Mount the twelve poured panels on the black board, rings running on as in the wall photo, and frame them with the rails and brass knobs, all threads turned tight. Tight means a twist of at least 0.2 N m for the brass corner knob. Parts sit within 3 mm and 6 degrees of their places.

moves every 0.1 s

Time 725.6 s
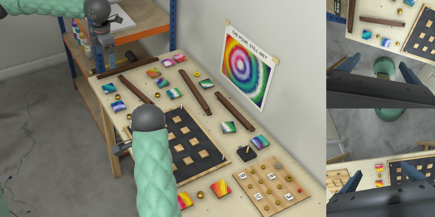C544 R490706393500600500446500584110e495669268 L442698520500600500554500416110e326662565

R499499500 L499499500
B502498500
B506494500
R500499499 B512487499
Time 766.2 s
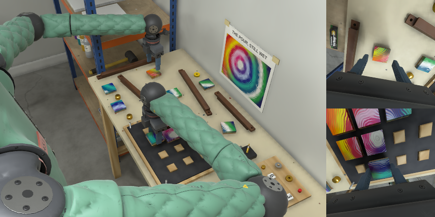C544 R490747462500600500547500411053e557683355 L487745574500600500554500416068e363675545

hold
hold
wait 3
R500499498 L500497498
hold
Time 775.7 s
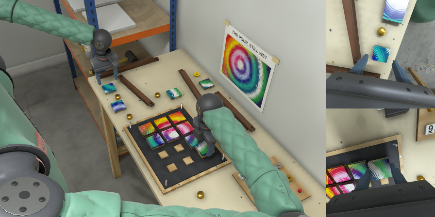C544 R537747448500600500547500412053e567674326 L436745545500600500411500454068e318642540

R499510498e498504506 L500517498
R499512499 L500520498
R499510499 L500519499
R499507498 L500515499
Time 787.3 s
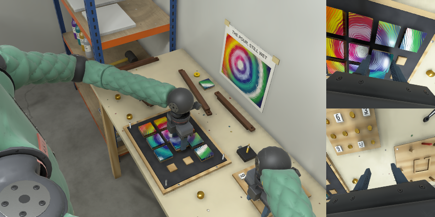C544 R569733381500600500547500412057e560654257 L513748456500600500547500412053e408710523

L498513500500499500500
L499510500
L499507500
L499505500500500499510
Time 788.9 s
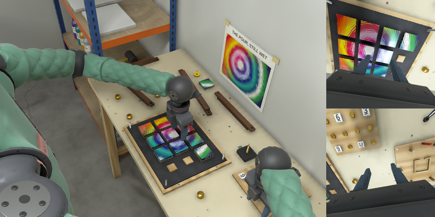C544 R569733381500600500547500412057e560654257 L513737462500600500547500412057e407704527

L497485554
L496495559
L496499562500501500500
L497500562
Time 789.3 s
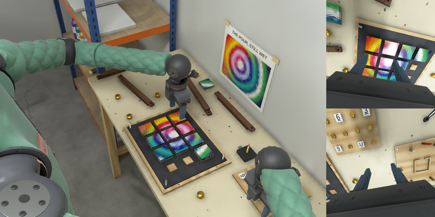C544 R569733381500600500547500412057e560654257 L512733487500600499545499411068e396696535

L497499561501501500500e484482512
L497499562501501500500e486482511
L497498561
L497499559500501500500
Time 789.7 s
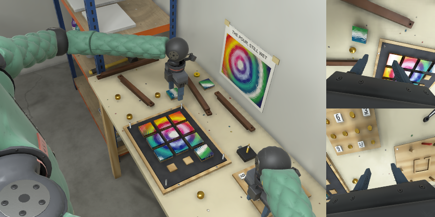C544 R569733381500600500547500412057e560654257 L511733513500600500544500410068e387688540

L497501555
L497506547500501500500
L498514533
L498520520501501499500
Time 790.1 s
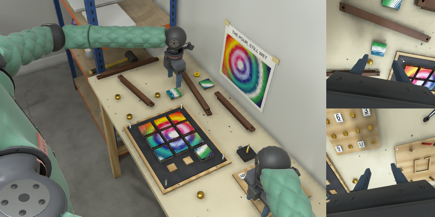C544 R569733381500600500547500412057e560654257 L510737534499600499543499410068e384685542

L499519508
L499515502
L500511499
L499507499
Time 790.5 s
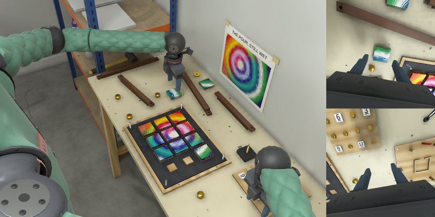C544 R569733381500600500547500412057e560654257 L510745536500600500542500409068e383687541

hold
L499500499
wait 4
L499498499
L500498498
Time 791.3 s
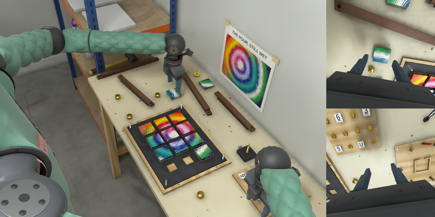C544 R569733381500600500547500412057e560654257 L510746536500600500542500409068e383688540

hold
hold
hold
L499508498
L499518497
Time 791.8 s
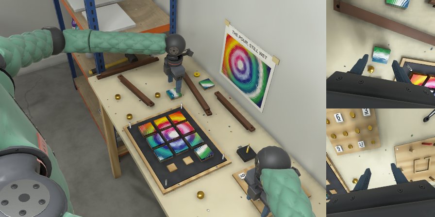C544 R569733381500600500547500412057e560654257 L510747536500600500542500409068e383688540

L500522497e509509495
L500519499500499500500e509507496
L500514500
L499509499500500500460
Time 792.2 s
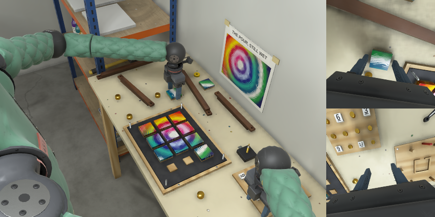C544 R569733381500600500547500412057e560654257 L510756535500600500543500410068e384691539

L499503499500500500460
L499500499500500500460
L499499500500500500490
L499497500500500500490
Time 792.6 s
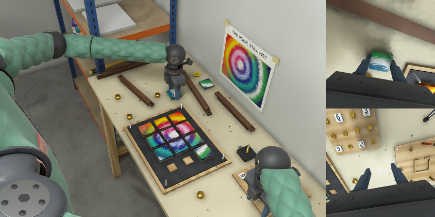C544 R569733381500600500547500412057e560654257 L510757535500600500543500410053e384691539

L499488500500500500490
L499476498500501500500
L500464493500504500500
L501457484500508500500
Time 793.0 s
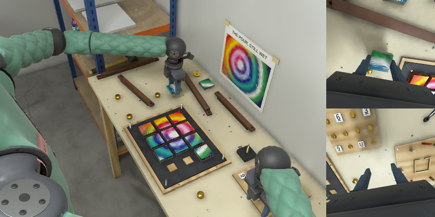C544 R569733381500600500547500412057e560654257 L511746533500600500539500408053e384689540

L503458471500513500500
L504465457500517500500
L505477446500521500500e522499498
L506489440500525500500
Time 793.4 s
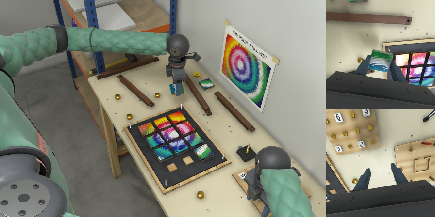C544 R569733381500600500547500412057e560654257 L513734514500600500512500401053e388686541

L506496438499529500500
L506499438499530500500
L506499439500530500500
L506499437500532500500
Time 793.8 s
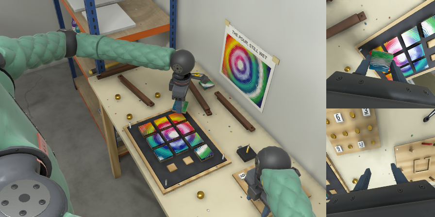C544 R569733381500600500547500412057e560654257 L516733487500600500468500405053e399689538

L506498437500532500500
L505498437500531500500e539506487
L505499438499529500500e540506485
L505500441499526500500e540507482
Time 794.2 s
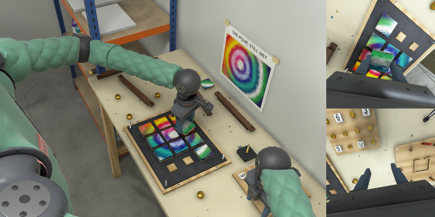C544 R569733381500600500547500412057e560654257 L519733460500600500429500429053e414692533

L505505444500523500500
L504510451500520500500
L502517465499515500500
L501521480499510500500
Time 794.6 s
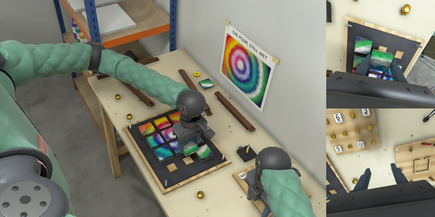C544 R570733381500600500547500412057e560654257 L521740442499600500413499451053e427696525

L499520492500505500500
L499516498
L499511500
L499507500
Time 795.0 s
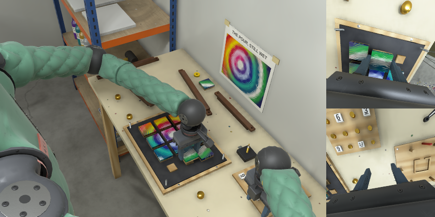C544 R569733381500600500547500412057e560654257 L521746440499600500412499453053e427699523

L498503500
hold
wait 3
L499499501
L498499502
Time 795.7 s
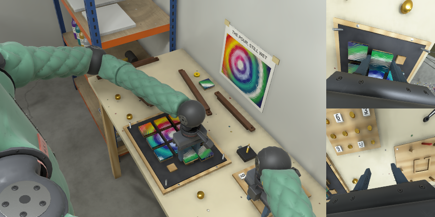C544 R569733381500600500547500412057e560654257 L521747440499600500412499453053e427699523

hold
hold
hold
L500505500500499499500
L501511499500498499500
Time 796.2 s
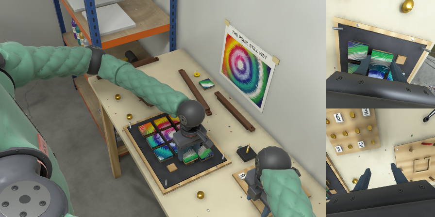C544 R569733381500600500547500412057e560654257 L521748441500600500412500452053e426700523

L500512499500498500500
L499510500
L499507501
L499505501500500500510
